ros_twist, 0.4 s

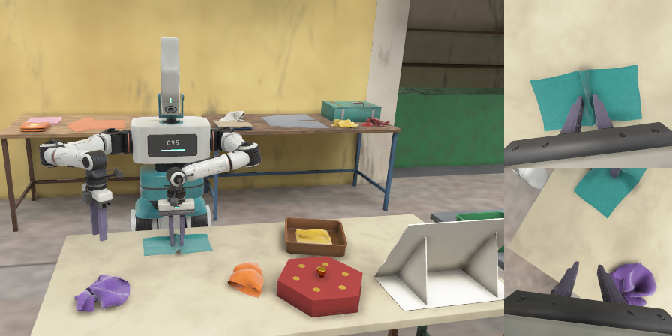R 530 -273 913, 0 -1 -100, 87 49 0, 45. L 436 -9 814, 1 0 -100, -1 -100 0, 24. Base. Camera 2008 -117 1606, -93 23 -30, 23 97 4

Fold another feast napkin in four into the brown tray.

right_twist: {linear: {x: 0.000, y: 0.000, z: 0.000}, angular: {x: 0.00, y: 0.00, z: 0.00}}
right_gripper: {position: 0.045}
left_twist: {linear: {x: 0.000, y: 0.000, z: 0.000}, angular: {x: 0.00, y: -0.01, z: 0.00}}
left_gripper: {position: 0.013}
cmd_vel: {linear: {x: 0.000, y: 0.000}, angular: {z: 0.000}}
